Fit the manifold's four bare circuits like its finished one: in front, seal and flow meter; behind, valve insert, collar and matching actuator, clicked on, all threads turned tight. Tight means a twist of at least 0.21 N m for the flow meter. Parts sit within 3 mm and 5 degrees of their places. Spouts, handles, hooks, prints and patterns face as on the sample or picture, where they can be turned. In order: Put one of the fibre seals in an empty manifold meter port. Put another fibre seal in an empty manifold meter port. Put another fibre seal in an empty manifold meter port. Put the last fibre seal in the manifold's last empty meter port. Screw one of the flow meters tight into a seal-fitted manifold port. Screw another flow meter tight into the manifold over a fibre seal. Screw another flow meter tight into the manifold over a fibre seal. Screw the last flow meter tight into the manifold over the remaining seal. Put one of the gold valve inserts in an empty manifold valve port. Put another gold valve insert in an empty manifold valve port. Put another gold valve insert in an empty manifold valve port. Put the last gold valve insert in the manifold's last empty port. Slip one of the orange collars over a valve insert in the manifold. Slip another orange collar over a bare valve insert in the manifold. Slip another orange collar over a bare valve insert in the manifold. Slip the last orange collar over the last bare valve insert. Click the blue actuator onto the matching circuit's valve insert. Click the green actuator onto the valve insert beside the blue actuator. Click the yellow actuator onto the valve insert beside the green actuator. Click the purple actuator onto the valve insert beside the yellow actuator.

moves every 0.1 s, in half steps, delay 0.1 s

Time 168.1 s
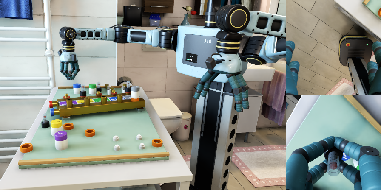C518 R410584571499600500558500581000t519499629i519504629m481504629r481496629e473532615 L558558419500600500430500572112t519566631i519434631m481434631r481566631e632514438

R544476461499398497500t499509496
R540478464498400499500
R539480465498400499500
R538484467500400500500
R538486467500400500500e499492497
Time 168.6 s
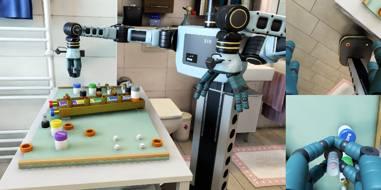C518 R418579563500600500489500599000t519498629i519504629m481504629r481496629e473532616 L558558419500600500430500572112t519566631i519434631m481434631r481566631e632514438

R537486466500402500500
R537488466501402498500
R537490466501402498500
R538490467501400498500
R539490465498400499500
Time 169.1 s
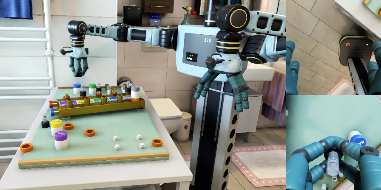C518 R425577555499600501426499567000t520498629i519504629m481504629r481496629e473531615 L558558419500600500430500572112t519566631i519434631m481434631r481566631e632514438

R540492464498402499500
R541492462498402499500
R542494460500402500500
R543494458500402500500
R547496456500402500500e493492477
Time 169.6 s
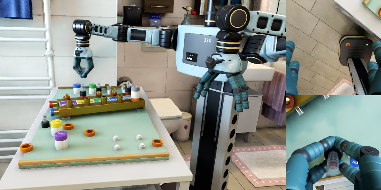C518 R434575547500600500400500502000t520498629i519504629m481503629r481496629e472531613 L558558419500600500430500572112t519566631i519434631m481434631r481566631e632514438

R552498452500402500500
R562502444500404500500
R568508436500406500500
R570520434501416498500
R565530438501430498500
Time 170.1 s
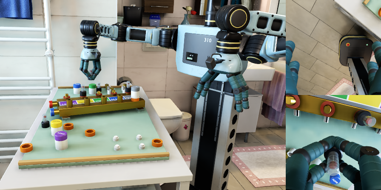C518 R445576536499600500423499436000t520498629i519504629m481503629r481496629e470530608 L558558419500600500430500572112t519566631i519434631m481434631r481566631e632514438

R550538455499448497500
R532538475498466499500
R516528489498482499500
hold
Rt499506498i500490496m500491496r500509496
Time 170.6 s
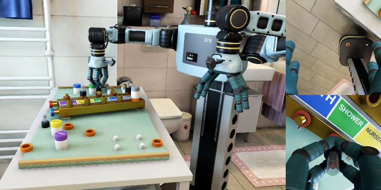C518 R454583527500600501451500413000t520498629i519504629m481503629r481496629e469532602 L558559419500600500430500572112t519566631i519434631m481434631r481566631e632514438

hold
Rt499506497i500490495r500510495
R501500503i500489495m500490495r500511495
Rt499507497
Ri500488494m500489494r500512494
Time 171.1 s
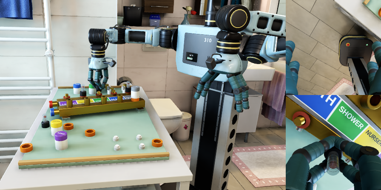C518 R454583527500600500452500412000t520499630i519505630m481504629r481496630e468532602 L558559419500600500430500572112t519566631i519434631m481434631r481566631e632514438

R501500503t499507497
Rt499507496m500488494r500512494
hold
R501498503
Ri500487493
hold
Rr500513493
R502502501500492500500t499516490i500475483m500476484r500525483
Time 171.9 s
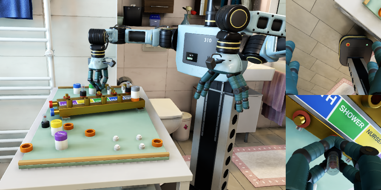C518 R454583527500600500452500412000t520499630i519505630m481503629r481496630e469532602 L558559419500600500430500572112t519566631i519434631m481434631r481566631e632514438

R502504501500480500500t499526480i500462466m500463467r500538466
R502510501500472500500t498529477i500458460m500461462r500540461
R501514503499468502500t498526480i500460465m500463467r500538466
R501516503499474502500i500460464m500463466
R502516501
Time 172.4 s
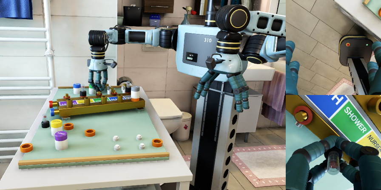C518 R454585527500600500466500406000t521500628i519505630m481503629r481497629e469533602 L558559419500600500430500572112t519566631i519434631m481434631r481566631e632514438

R502516501500494500500r500538465
R502514501i500459463
R502510501500506500500
R502506501500520500500i500458462
R502502501500542500500
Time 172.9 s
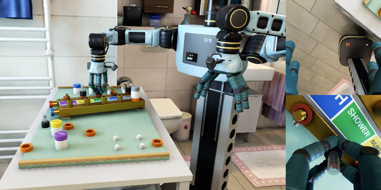C518 R454588527500600500468500405000t521501628i519507631m481502629r481497629e469534603 L558558419500600500430500572112t519566631i519434631m481434631r481566631e632514438

R503500499500568500500t497527478i500455454m500460459r500541458
R503500499500594500500t497530474i500452446m500457452r500544451e498494496
R503500499500616500500t497532470i500451439m500456446r500545444
R500500500500630500500
R500500500499638502500
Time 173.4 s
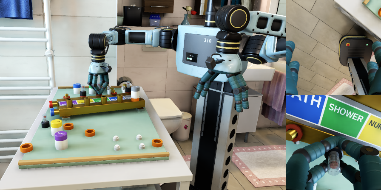C518 R454588527500600500421500439000t521502627i519508632m481502629r481497630e469534603 L558559419500600500430500572112t519566631i519434631m481434631r481566631e632514438

R500500500499640502500t497531471
R500500500499640502500
R500500500500640500500t497532471
R500500500500640500500r500546443
R500500500500640500500t497531471e499498497
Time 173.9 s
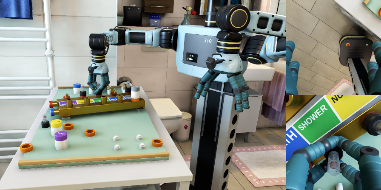C518 R454589527500600500406500533000t521502627i519508632m481502628r481496630e469534602 L559558419500600500430500572112t519566631i519434631m481434631r481566631e632514438

R500500500499640502500
R500500500499640502500
R500500500499638502500
R499500502500640500500r500546442
R499500502500638500500e499498497
